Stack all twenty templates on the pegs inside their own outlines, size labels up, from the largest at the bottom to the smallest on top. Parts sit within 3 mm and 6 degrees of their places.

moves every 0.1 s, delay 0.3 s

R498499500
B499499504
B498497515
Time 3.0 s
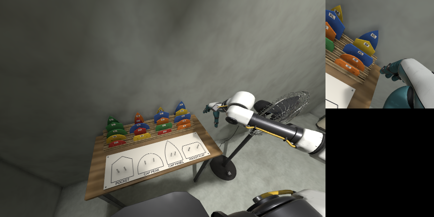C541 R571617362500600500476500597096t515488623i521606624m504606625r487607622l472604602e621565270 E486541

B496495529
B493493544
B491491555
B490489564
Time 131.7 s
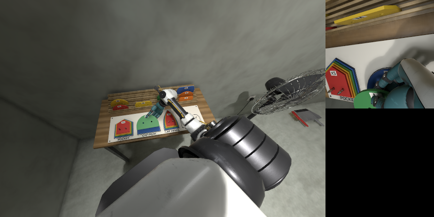C555 R474663347428522434493592538000t516539623i521554626m504551625r488550621l473550609e549624296 E463555

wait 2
R500501499501501500500
R500504498503502500500
R500506498t500536479r500497499
R500507499
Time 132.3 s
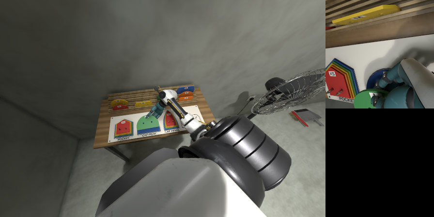C555 R474663347428523434494592539000t516539623i521554626m504551625r488550621l473550609e549624296 E463555

R500507500
R499507499
R499506499503500500500
R499505498506500501500
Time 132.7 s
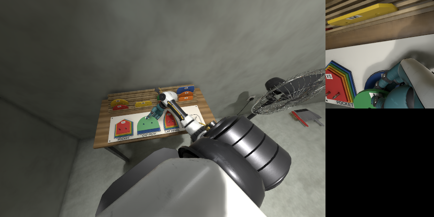C555 R474667347427524436494591541000t516539623i521553626m504552625r487550621l473550609e548625294 E463555

R500505498507500501500
R500505498507501501500
hold
R500500499502500500500
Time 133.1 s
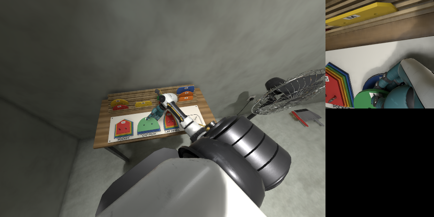C555 R474669347427527437493589545000t516539623i521553626m504552625r487550621l473550609e548625293 E463555

hold
hold
R499499499t499528486i498479490m501492495
Rt499510496i499493497m500497498r500499500
Rt500499500i500501500m500501500r500501500l500501500
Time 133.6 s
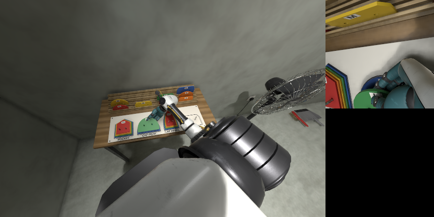C555 R474671347427529439493586550000t516539623i521553626m504551625r487550621l473550609e549626291 E463555

Rt500497500i500503500m500503500r500504500l500504500
Rt500496500i500505500m500505500r500504499l499506500
Rt499492500i500509499m500511500r500513500l499511500
Rm500509501r499513501
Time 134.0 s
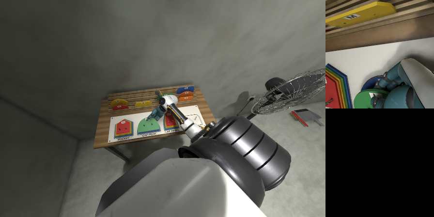C555 R474671347427530439493586550001t516537624i521555626m503553625r487550622l473550609e549626291 E463555

Rt499496501i500504500r500512501l499508501
R499501502r500511501l500506501
R497501518r500511501
R495499535500500501500r500511501
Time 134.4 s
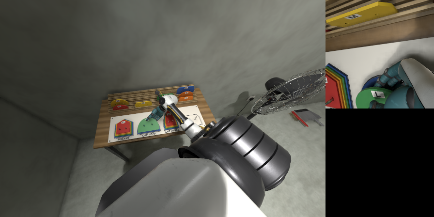C555 R474670347427530439493586550019t515530624i521564625m504563625r488558621l472562609e549626291 E463555

R499494541503500501500r500510501
R508488538507499501500r500505501
R522480533513499501500r499498501
R534473530518499502500r499495500
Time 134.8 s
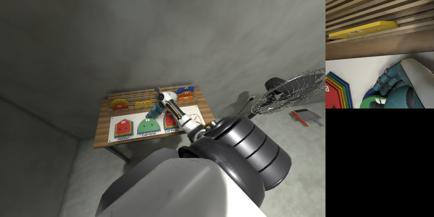C555 R473670356427530439493586551018t515530624i521563625m504564626r488567621l473566610e545625296 E463555

R542471527520498502500r500494500
R545472527520498502500
R546473528519498502500
R546475527519498502500
